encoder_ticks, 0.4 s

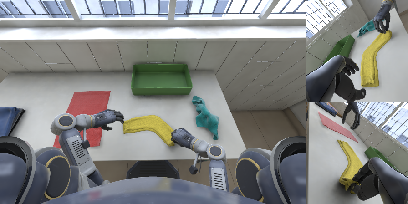R joints 11 -40 7 115 64 -63 -90, 263 -113 829, 22 25 -94, 62 71 33, 0, tips 16 32 123, 20 46 124, 3 45 125, -12 47 122, -27 49 109. L joints 16 -9 17 119 52 -103 -75, 319 199 903, 10 -15 -98, -53 83 -18, 52, tips 15 -13 124, 21 -80 125, 4 -80 125, -12 -81 122, -28 -83 109. Torso joints 639. Base. Head 0 58. Camera 100 0 1486, 53 0 -85, 0 -100 0
2177,1594,2128,3360,2777,1331,1024,0,16,32,123,20,46,124,3,45,125,-12,47,122,-27,49,109,2232,1944,2243,3400,2636,875,1196,52,15,-13,124,21,-80,125,4,-80,125,-12,-81,122,-28,-83,109,639,0,0,2048,2048,2707

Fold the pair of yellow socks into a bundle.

2144,1634,2078,3464,2622,1269,1203,0,19,58,112,19,30,116,5,38,120,-12,48,122,-27,49,109,2232,1943,2243,3399,2636,876,1195,52,15,-14,124,21,-80,125,4,-81,125,-13,-81,122,-28,-82,110,639,0,0,2048,2049,2707
